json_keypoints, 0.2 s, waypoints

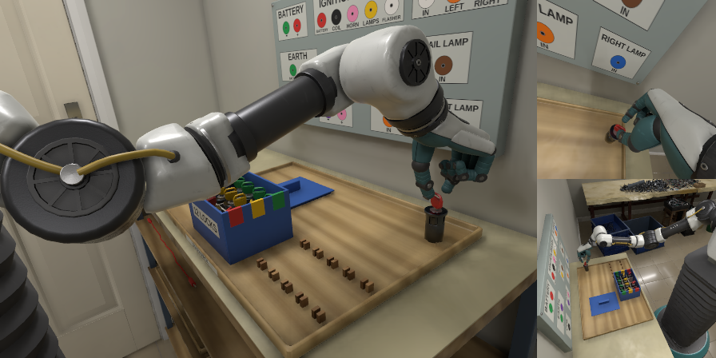R 595 -535 955, 16 11 -98, 83 -55 8, 6, tips 15 32 124, 16 62 126, 6 44 74, -10 40 66, -21 39 60. Base. Camera 118 -673 1163, 66 67 -35, 68 -73 -11
{"arm": {"points": [575.7, -548.3, 1072.6, 584.6, -528.0, 953.9, 606.2, -542.2, 956.0], "thumb": [15.1, 31.6, 124.2], "index": [15.5, 61.7, 125.7], "middle": [5.8, 43.6, 74.5], "ring": [-9.9, 40.2, 66.1], "little": [-21.3, 39.2, 59.6]}, "base": [0.0, 0.0, 0.000]}

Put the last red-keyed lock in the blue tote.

{"arm": {"points": [577.0, -547.2, 1059.6, 588.5, -528.6, 941.1, 605.1, -539.5, 942.7], "thumb": [15.1, 35.6, 124.2], "index": [16.5, 55.8, 125.7], "middle": [5.7, 43.6, 74.6], "ring": [-9.9, 40.2, 65.8], "little": [-21.0, 39.2, 59.8]}, "base": [0.0, -0.1, 0.000]}
